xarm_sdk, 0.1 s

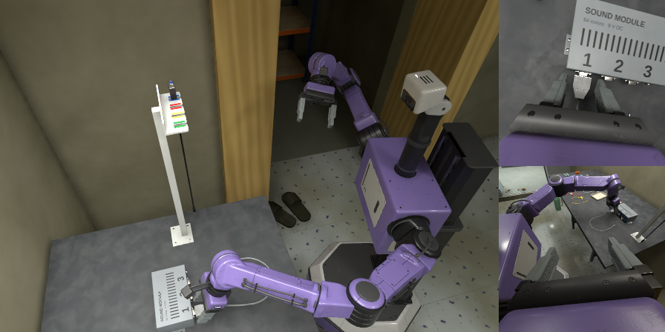R 336 -132 311, 18 87 -46, 98 -10 20, 94. L 701 368 37, 41 10 -91, 24 -97 0, 53. Camera 572 790 1057, -1 -69 -72, -100 2 0
right.set_servo_cartesian([336.1, -132.0, 311.4, 156.7, -59.7, 104.8])
right.set_gripper_position(850)
left.set_servo_cartesian([701.1, 367.7, 36.7, 179.8, -25.1, 14.2])
left.set_gripper_position(477)

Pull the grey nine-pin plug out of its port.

right.set_servo_cartesian([335.6, -131.9, 311.6, 156.6, -59.7, 104.9])
left.set_servo_cartesian([705.5, 368.9, 25.9, 179.8, -25.3, 14.2])
